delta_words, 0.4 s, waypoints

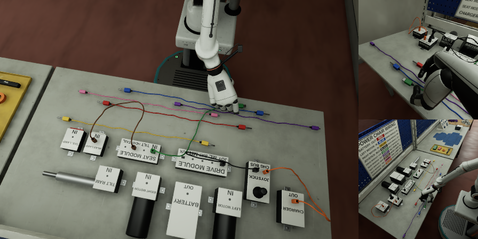R 258 895 449, 42 91 8, 14 2 -99, 14, tips 24 41 154, 25 92 156, 9 61 105, -14 57 94, -30 55 85. Base. Camera 1790, 1 93 37, 100 -1 0

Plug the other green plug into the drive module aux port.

R right 27 down 19 near 2 open 1t501500500i500500500m500500500r500500500l500500501 B500500500
